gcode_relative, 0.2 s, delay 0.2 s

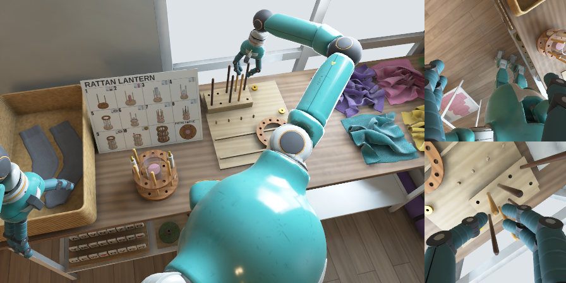R 383 -554 216, 10 13 -99, 94 30 14, 18, tips 0 -18 146, 12 17 147, -12 17 147. L 327 273 496, 0 -1 -100, 27 -96 1, 126, tips 0 75 145, 12 -74 147, -12 -74 147. Base. Camera -57 245 1162, 30 -42 -85, -78 -63 4

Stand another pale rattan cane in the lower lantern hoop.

T1 G91 G1 X-0.1 Y-0.1 Z-0.7
